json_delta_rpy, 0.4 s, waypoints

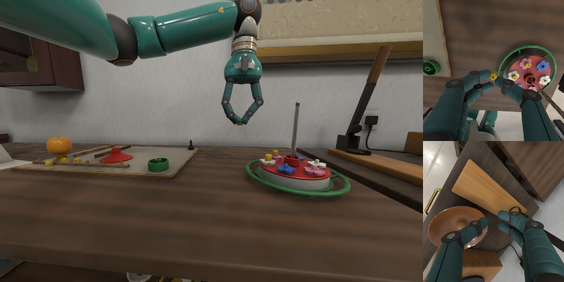R 694 -243 160, 25 31 -92, 37 85 39, 15, tips 0 -17 145, 12 16 147, -12 16 147. L 524 175 142, -2 0 -100, 44 -90 -1, 3, tips 0 11 145, 12 -13 147, -12 -6 144. Base. Head 31 10. Camera 173 48 146, 84 51 -17, 52 -85 0

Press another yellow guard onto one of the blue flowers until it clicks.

{"right": {"position": {"x": -0.1, "y": 0.1, "z": -0.3}, "rotation": {"roll": 0.0, "pitch": 0.3, "yaw": 0.0}, "thumb": {"thumb_x": 0.0, "thumb_y": 0.1, "thumb_z": 0.0}, "index": {"index_x": 0.0, "index_y": 0.1, "index_z": 0.0}, "middle": {"middle_x": 0.0, "middle_y": 0.1, "middle_z": 0.0}}, "left": {"position": {"x": 47.0, "y": -92.3, "z": -22.9}, "rotation": {"roll": -0.2, "pitch": -0.6, "yaw": -6.8}, "grip": 0.00, "thumb": {"thumb_x": 0.0, "thumb_y": -5.7, "thumb_z": -2.4}, "index": {"index_x": 0.0, "index_y": 12.5, "index_z": -4.9}, "middle": {"middle_x": 0.0, "middle_y": 0.1, "middle_z": 0.1}}, "base": {"forward": 0.1, "left": 0.0, "turn_left": 0.0}, "head": {"pan": -0.1, "tilt": 0.0}}
